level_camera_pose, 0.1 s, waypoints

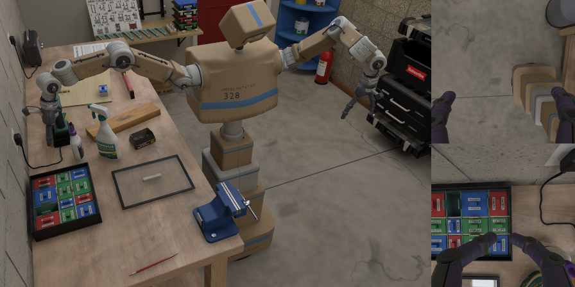R -619 865 1065, -20 97 -14, -34 7 94, 15, tips 0 -16 146, 0 16 146. L 613 818 1230, 0 100 1, -92 0 -39, 126, tips 0 75 146, 0 -74 147. Base. Camera 1965, 1 63 78, 100 -2 0
R345716516480597486466507594015t500500500i500500500 L653705557500600501408500461126t500500500i500500500 B500500500

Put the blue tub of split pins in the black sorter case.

R345716517479597485466507594016t500501500 L653704558500600500408500461126 B462517500
